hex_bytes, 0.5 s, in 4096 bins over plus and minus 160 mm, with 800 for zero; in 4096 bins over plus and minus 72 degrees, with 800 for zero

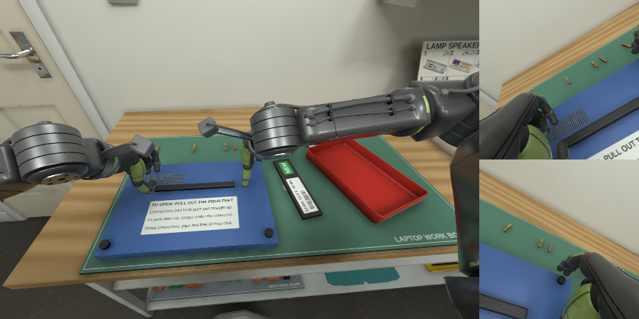R 17 349 350, -14 99 6, 9 -5 99, 90, tips 15 -6 124, 24 99 125, 7 100 125, -10 40 66, -22 39 59. L -197 350 305, 17 98 6, 6 5 -100, 16, tips 17 -25 106, 17 -68 108, 7 -43 74, -10 -40 66, -22 -39 60. Base. Head -7 43. Camera 1208, 0 68 73, 100 0 0

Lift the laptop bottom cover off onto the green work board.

9CE67183782082A7210ED800800800800800800800800800800800800800800800801802804800800800D65800800800800800800800800800800800800800800800800800800800800
